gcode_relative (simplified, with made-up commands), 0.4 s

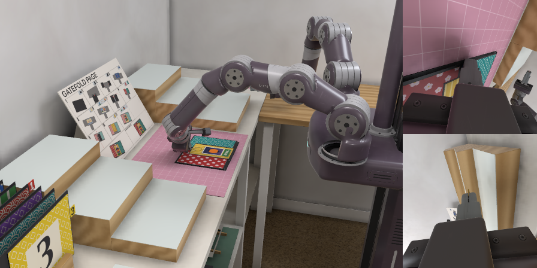R 396 -544 89, 99 -1 -16, -16 1 -99, 0. L 562 -45 16, 2 -74 -67, 2 -67 74, 0. Base. Camera 189 1340 713, 21 -89 -41, -97 -23 2

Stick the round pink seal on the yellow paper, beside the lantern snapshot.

T1 G91 G1 X10.8 Y79.6 Z15.5 A-0.1 B5.0 C-0.5 S0.0
T2 G91 G1 X0.8 Y0.1 Z15.2
